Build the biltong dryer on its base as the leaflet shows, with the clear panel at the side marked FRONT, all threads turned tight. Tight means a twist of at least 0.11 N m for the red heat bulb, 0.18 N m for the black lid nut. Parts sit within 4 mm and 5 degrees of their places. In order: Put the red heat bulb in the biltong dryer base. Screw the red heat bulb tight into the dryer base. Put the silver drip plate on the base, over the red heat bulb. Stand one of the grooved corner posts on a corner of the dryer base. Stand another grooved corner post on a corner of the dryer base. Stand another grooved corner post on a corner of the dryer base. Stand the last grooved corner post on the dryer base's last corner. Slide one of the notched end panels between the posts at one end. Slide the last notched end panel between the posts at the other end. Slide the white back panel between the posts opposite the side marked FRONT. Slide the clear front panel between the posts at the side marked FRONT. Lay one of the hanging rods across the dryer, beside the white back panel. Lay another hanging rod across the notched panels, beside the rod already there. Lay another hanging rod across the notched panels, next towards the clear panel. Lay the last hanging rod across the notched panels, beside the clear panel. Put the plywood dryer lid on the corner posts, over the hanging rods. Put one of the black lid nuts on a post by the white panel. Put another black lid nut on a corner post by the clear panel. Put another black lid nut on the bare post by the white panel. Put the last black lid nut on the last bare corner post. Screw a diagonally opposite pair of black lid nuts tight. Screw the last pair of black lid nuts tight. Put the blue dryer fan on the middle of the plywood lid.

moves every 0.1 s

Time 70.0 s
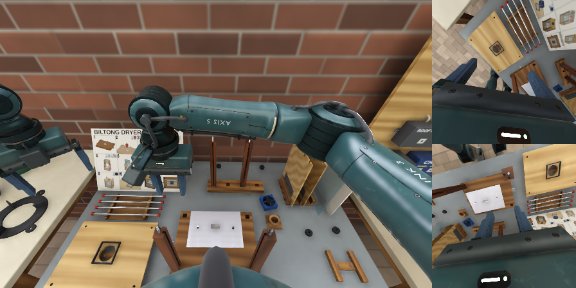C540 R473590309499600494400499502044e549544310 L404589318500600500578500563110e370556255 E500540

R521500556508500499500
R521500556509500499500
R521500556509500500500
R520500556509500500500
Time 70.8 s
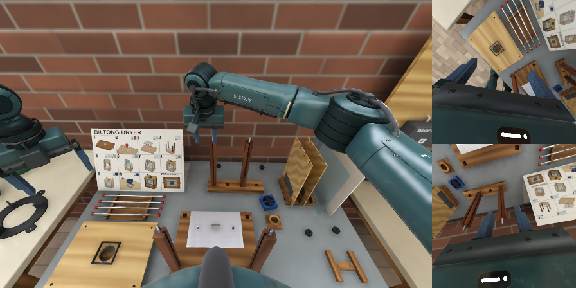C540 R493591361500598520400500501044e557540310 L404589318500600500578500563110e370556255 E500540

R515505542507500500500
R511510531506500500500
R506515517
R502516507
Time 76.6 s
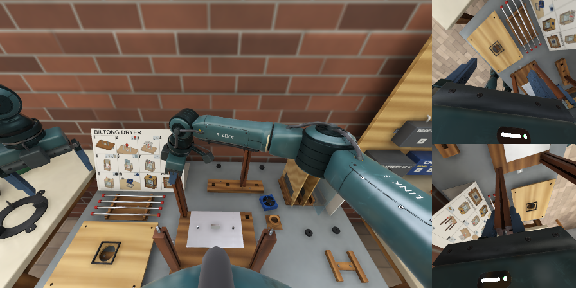C540 R465612337471596500498499400026e551555309 L404589318500600500578500563110e370556255 E500540

R500505501
R499505501
R499505500
R500505500
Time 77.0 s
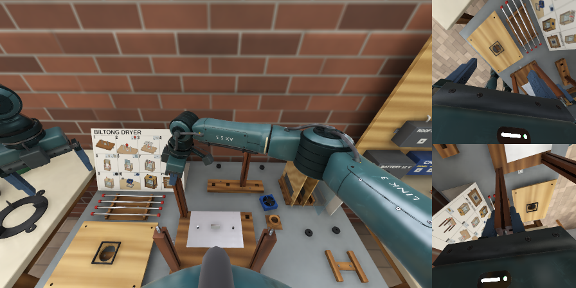C540 R465614337471596500498499400026e550556309 L404589318500600500578500563110e370556255 E500540

R500505500
R500505500
R500505500
R500505500
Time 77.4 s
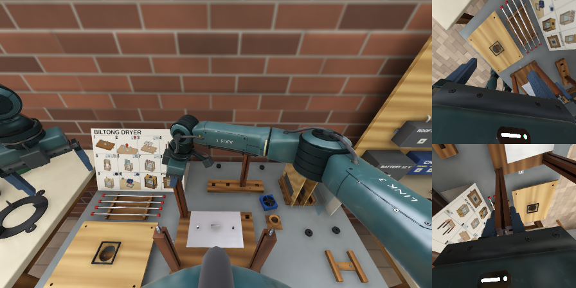C540 R465616337471596500498499400026e550557308 L404589318500600500578500563110e370556255 E500540

R500505500
R500505500
R500504500
hold
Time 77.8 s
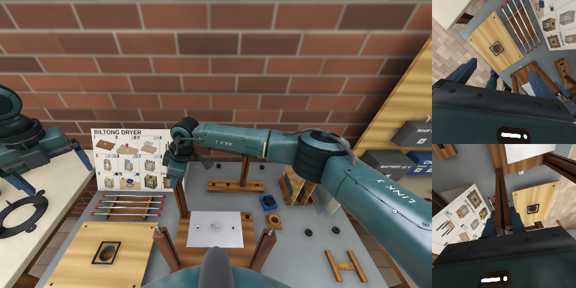C540 R465618337471596500498499400026e550558308 L404589318500600500578500563110e370556255 E500540

R500500500
hold
hold
hold
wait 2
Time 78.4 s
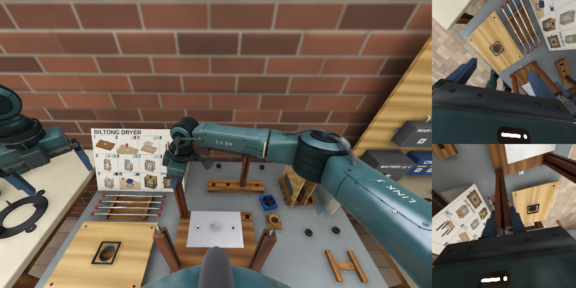C540 R465618337471596500498499400026e550558308 L404589318500600500578500563110e370556255 E500540

R500500500500500500518
hold
hold
hold
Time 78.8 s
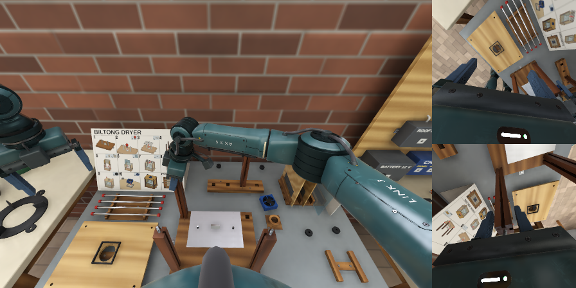C540 R465618337471596500498499400044e550558308 L404589318500600500578500563110e370556255 E500540

hold
hold
hold
hold
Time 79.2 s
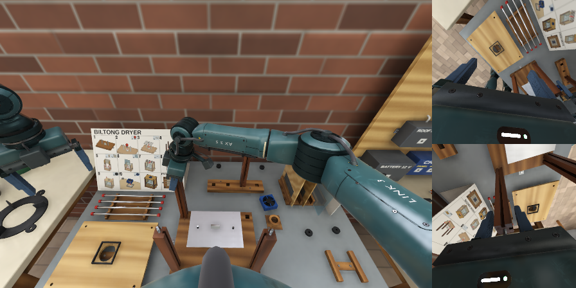C540 R465618337471596500498499400044e550558308 L404589318500600500578500563110e370556255 E500540

R500486500
R500470500
R500455500
R502447501500498500500
